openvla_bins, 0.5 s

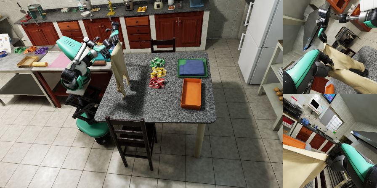R -279 -315 1558, 52 77 37, 67 -11 -73, 0, tips 22 47 121, 16 61 125, 4 54 123, -12 54 122, -28 56 109. L -244 -491 1804, 32 92 21, 27 -30 92, 0, tips 10 -50 120, 23 -55 125, 3 -60 127, -13 -52 122, -25 -58 110. Base. Camera 2109, -13 -73 -68

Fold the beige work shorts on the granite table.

125 133 130 125 118 117 0 129 128 128 128 128 128 128 128 128 128 127 128 128 127 128 129 101 114 122 122 143 0 128 128 128 128 128 128 128 128 128 128 128 128 128 128 128 128 128 128
